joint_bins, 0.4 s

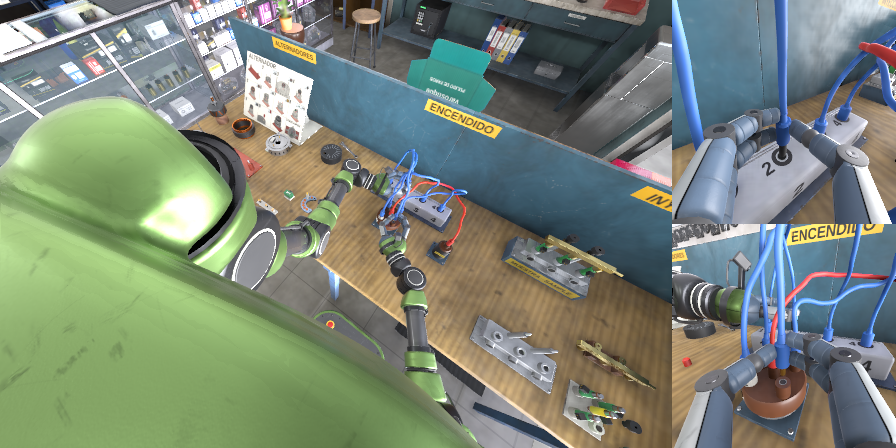R joints -33 -5 89 95 -30 -10, 546 115 121, 92 39 -1, 39 -92 7, 8, tips 0 -15 143, 12 9 146, -12 10 146. L joints 15 23 61 79 -91 -2, 712 166 126, 78 -59 -19, -61 -79 -6, 7, tips 0 12 144, 12 -11 146, -12 -13 146. Torso joints 690. Base. Camera 86 41 827, 38 29 -88, 61 -79 0

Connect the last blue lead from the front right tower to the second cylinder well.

128 129 126 130 128 125 0 128 128 128 128 128 128 128 128 128 127 129 125 128 130 127 0 128 128 128 128 128 128 128 128 128 128 128 128 128
